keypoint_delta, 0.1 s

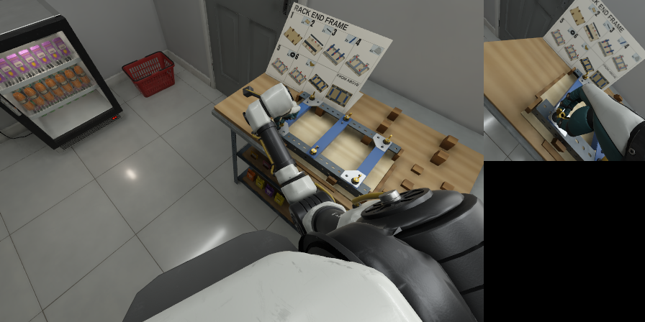R 134 604 549, 0 100 0, 50 0 87, 8, tips 14 35 124, 24 57 125, 6 58 125, -10 43 56, -22 42 51. Base. Head -26 57. Camera 709, 0 84 54, 100 0 0

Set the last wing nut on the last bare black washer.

R500498500503500507496500493t502515495i498493497m500494497r500500499l501499501 B500500500
